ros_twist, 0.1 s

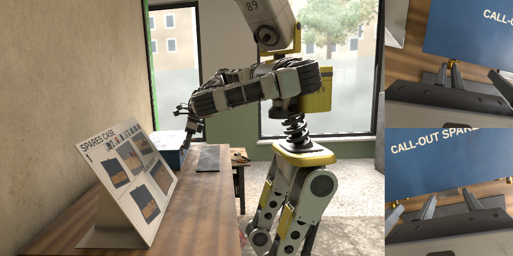R 394 -276 100, 30 -4 -95, -15 -99 0, 64. L 408 -136 97, 34 -4 -94, -14 -99 -1, 11. Base. Camera 408 1010 403, -3 -98 -19, -100 4 -6

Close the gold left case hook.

right_twist: {linear: {x: -0.035, y: -0.045, z: 0.060}, angular: {x: 0.00, y: 0.00, z: 0.00}}
right_gripper: {position: 0.064}
left_twist: {linear: {x: 0.002, y: 0.007, z: 0.000}, angular: {x: 0.04, y: 0.00, z: 0.02}}
left_gripper: {position: 0.028}
cmd_vel: {linear: {x: 0.000, y: 0.000}, angular: {z: 0.00}}
